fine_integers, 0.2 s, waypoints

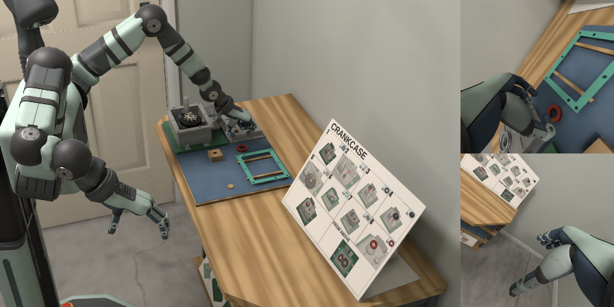R 316 -465 405, 0 0 -100, 100 0 0, 81, tips 13 -10 103, 18 89 104, 3 90 105, -11 90 102. L 574 310 83, 0 1 -100, -98 -18 0, 24, tips 13 -12 91, 14 -61 91, 5 -37 63, -8 -34 55. Base. Camera 442 -1319 1190, 5 81 -58, 100 -6 0
31642,-46458,40488,-22211,-22187,9,8060,1252,-1034,10330,1775,8898,10428,330,8962,10529,-1055,8989,10218,57447,30991,8303,-24044,20119,118,2429,1311,-1207,9123,1374,-6106,9142,508,-3687,6253,-841,-3381,5528,0,0,0

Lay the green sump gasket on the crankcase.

31648,-46439,40489,-22203,-22183,8,8060,1251,-1032,10330,1776,8896,10428,329,8961,10529,-1056,8987,10219,61941,28359,6681,-24384,19707,25,1888,1360,-1603,9071,1473,-5407,8892,507,-3687,6148,-840,-3380,5433,-4,-1,-2
